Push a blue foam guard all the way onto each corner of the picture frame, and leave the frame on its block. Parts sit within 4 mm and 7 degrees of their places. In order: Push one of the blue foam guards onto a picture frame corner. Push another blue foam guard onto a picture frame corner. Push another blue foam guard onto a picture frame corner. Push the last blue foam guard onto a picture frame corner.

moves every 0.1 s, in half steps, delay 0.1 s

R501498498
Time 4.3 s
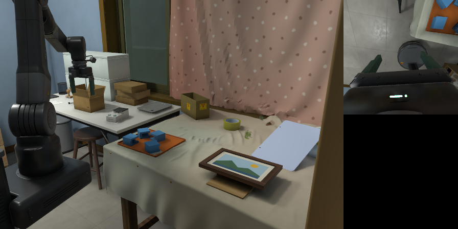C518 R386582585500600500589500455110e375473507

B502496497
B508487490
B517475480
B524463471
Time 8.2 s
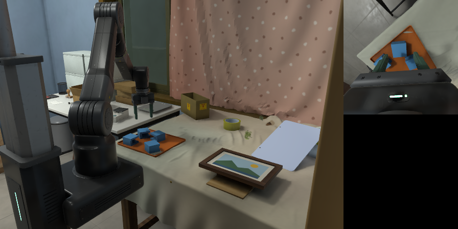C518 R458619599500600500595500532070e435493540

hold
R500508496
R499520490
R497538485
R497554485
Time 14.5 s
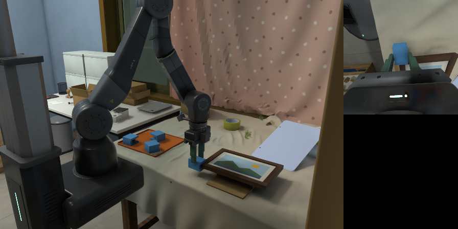C518 R518629494499600500566500575039e481485496

R505498487
R514498483501498498500
R520498481
R523498483500498500500
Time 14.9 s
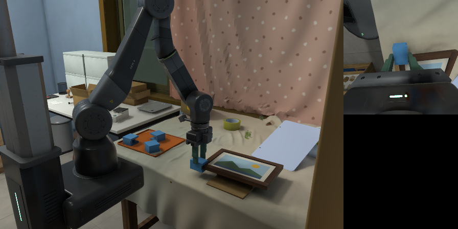C518 R521629491500600500565500576039e482486493

R524498486498496499500
R520498489
R514498492
R507498495
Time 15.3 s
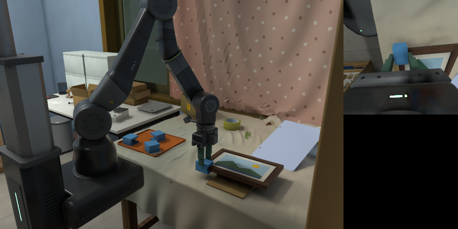C518 R525629489500600500564500577039e484487492

R501498498
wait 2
R497498501502500501521
hold
R498498499500500500500
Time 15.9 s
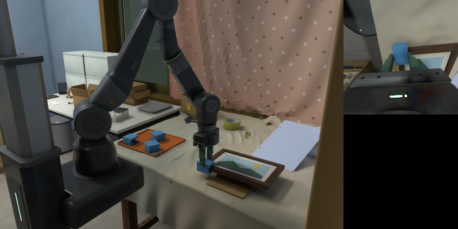C518 R526629488500600500564500577039e485487492

hold
hold
hold
R499500502
R502500504
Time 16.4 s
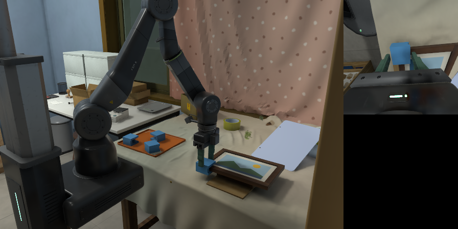C518 R526629488500600500564500577060e485487492

R504498505500498500500
R502498504
R502498505
hold
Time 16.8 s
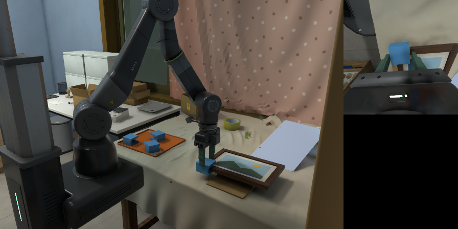C518 R527629489500600500563500578060e485487492

R499492502500500500510
R498482499
R492468507
R477454521
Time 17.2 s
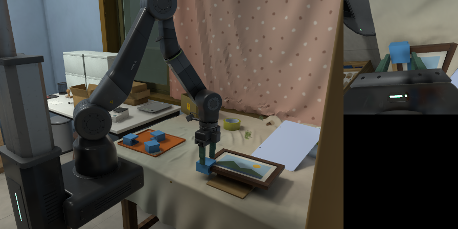C518 R527626490500600500563500578060e484486492

R454454545
R429468568
R414484582500498500500
R409494587
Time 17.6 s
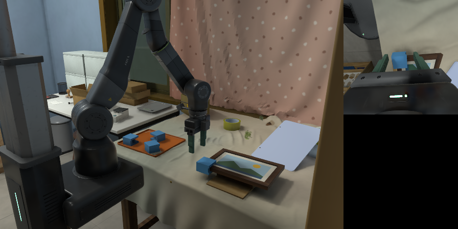C518 R516618501500600500563500578070e472480494

R409498587
R409500587
R408500588502498501500
R408500588
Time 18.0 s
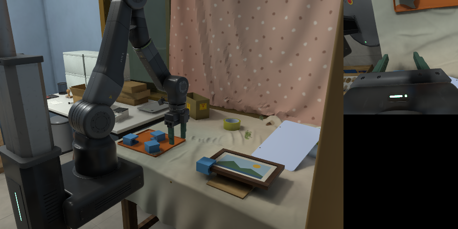C518 R497618520500600499562500578070e459477502

R408500588
R408500588502498501500
R408500588
R410500589
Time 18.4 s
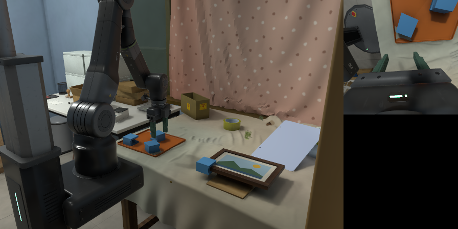C518 R478618539501600499561500579070e447477510

R411500588
R411500588502498501500
R411504588
R411508588
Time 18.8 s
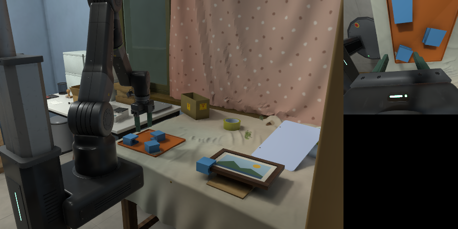C518 R460618558501600500560499580070e437479518

R421518579501498503500
R436530565
R456536544
R477532521
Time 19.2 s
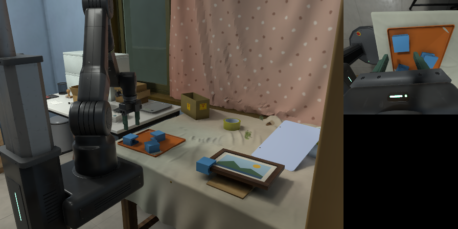C518 R444623573500600500560500580070e428484528

R492522507
hold
hold
hold
